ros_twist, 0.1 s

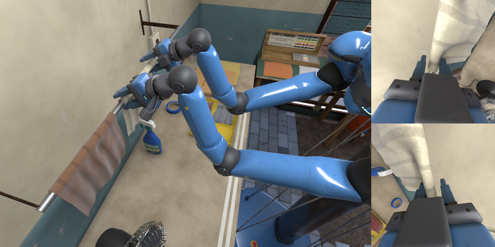R 763 -70 1443, 86 -3 -50, 50 -1 86, 37. L 761 134 1441, 87 -2 -50, -50 2 -87, 36. Base. Camera 455 525 1845, 18 -64 -75, -97 -26 -1

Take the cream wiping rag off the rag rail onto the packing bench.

right_twist: {linear: {x: 0.000, y: 0.000, z: 0.000}, angular: {x: 0.00, y: 0.00, z: 0.00}}
right_gripper: {position: 0.036}
left_twist: {linear: {x: 0.000, y: 0.000, z: 0.000}, angular: {x: 0.00, y: 0.00, z: 0.00}}
left_gripper: {position: 0.036}
cmd_vel: {linear: {x: 0.000, y: 0.000}, angular: {z: 0.00}}
